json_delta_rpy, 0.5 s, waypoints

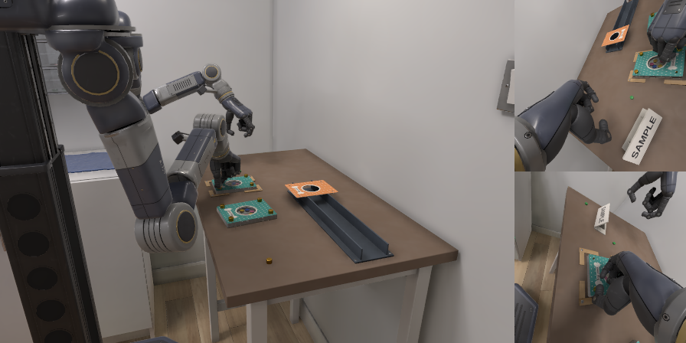R 325 126 15, 0 1 -100, 46 89 1, 5, tips 17 33 105, 18 62 108, 6 44 74, -10 40 66, -21 40 58. L 431 339 103, 0 0 -100, -71 71 -1, 25, tips 17 -19 106, 16 -74 108, 6 -43 74, -10 -40 66, -22 -39 59. Base. Camera 166 -839 416, 25 90 -34, 96 -27 -1

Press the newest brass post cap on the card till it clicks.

{"right": {"position": {"x": -0.4, "y": -1.1, "z": -18.6}, "rotation": {"roll": -0.4, "pitch": 0.1, "yaw": 0.1}, "grip": 0.07, "thumb": {"thumb_x": 0.3, "thumb_y": -1.2, "thumb_z": 2.0}, "index": {"index_x": 0.6, "index_y": 0.4, "index_z": -0.1}, "middle": {"middle_x": -0.1, "middle_y": 0.2, "middle_z": 0.2}, "ring": {"ring_x": 0.1, "ring_y": -0.2, "ring_z": 0.4}, "little": {"little_x": 0.2, "little_y": -1.1, "little_z": 1.3}}, "left": {"position": {"x": 0.4, "y": -0.5, "z": -0.5}, "rotation": {"roll": 0.2, "pitch": 0.0, "yaw": 0.1}, "thumb": {"thumb_x": -0.7, "thumb_y": 0.6, "thumb_z": 0.5}, "index": {"index_x": 0.0, "index_y": 0.2, "index_z": -0.8}, "middle": {"middle_x": 0.0, "middle_y": 0.0, "middle_z": 0.1}, "ring": {"ring_x": -0.1, "ring_y": 0.1, "ring_z": 0.0}, "little": {"little_x": 0.8, "little_y": -0.1, "little_z": -0.5}}, "base": {"forward": -0.4, "left": 0.2, "turn_left": 0.0}}
